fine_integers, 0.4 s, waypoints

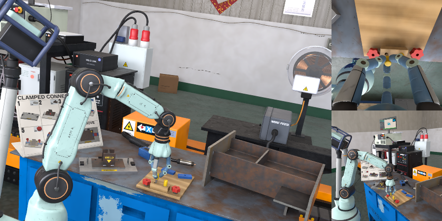R 300 -267 975, 0 0 -100, -43 -90 0, 11, tips 0 -10 147, 13 8 146, -13 8 147. Base. Camera -982 -718 1624, 91 32 -26, 36 -92 13
30046,-26739,97494,-30607,6959,47,1102,0,-1044,14656,1256,753,14625,-1321,800,14668,0,0,0

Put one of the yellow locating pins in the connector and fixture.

30461,-22286,103494,-30910,5532,-7,0,0,-233,14354,360,257,14125,-317,109,14169,15,-36,0
